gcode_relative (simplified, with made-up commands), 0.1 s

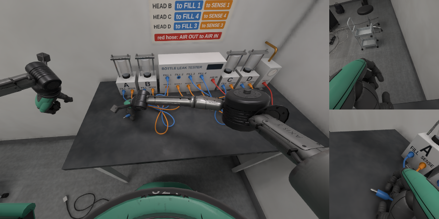R 471 191 845, -11 17 -98, 84 55 0, 13, tips 17 27 106, 17 67 107, 7 43 74, -10 41 66, -21 39 60. L 451 457 969, 41 1 -91, 33 -93 14, 13, tips 17 -27 106, 17 -67 108, 6 -43 74, -10 -41 66, -21 -39 60. Base. Head 0 47. Camera 108 0 1352, 63 0 -78, 0 -100 0

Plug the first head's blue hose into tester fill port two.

T1 G91 G1 X-0.3 Y0.6 Z2.0 A0.0 B0.0 C0.0 S13.6
